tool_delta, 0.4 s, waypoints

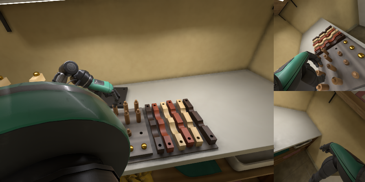R 409 187 80, 0 100 0, 82 0 57, 96, tips 15 -12 123, 21 106 124, 4 106 125, -13 107 122, -28 104 102. L -149 382 446, 2 100 4, -97 3 -23, 32, tips 15 -23 124, 24 -70 125, 6 -70 125, -10 -40 66, -21 -38 59. Base. Head 56 33. Camera 520, -3 57 82, 100 6 0

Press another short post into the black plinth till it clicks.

R500500500 L549470501501504552501t500499500i500500500m500500500r500500500l500500500 B500500500
